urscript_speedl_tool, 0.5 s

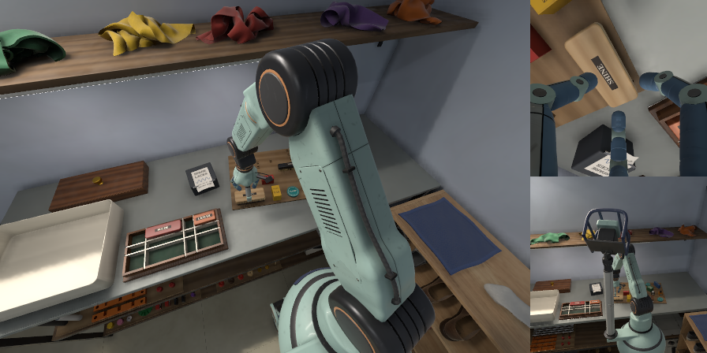R -72 655 426, -1 100 0, -75 -1 -66, 52, tips 0 -34 147, 29 17 147, -30 17 147. Base. Head -19 53. Camera 765, 0 80 61, 100 0 0

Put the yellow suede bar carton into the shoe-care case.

speedl(in_tool([0.068, -0.181, -0.003, 0.00, -0.02, 0.08]), a=5)
rq_move(160)
set_thumb([0.000, 0.000, 0.000])
set_index([0.000, 0.000, 0.000])
set_middle([0.000, 0.000, 0.000])
set_base([0.000, 0.000, 0.000])
set_head([0.00, 0.00])
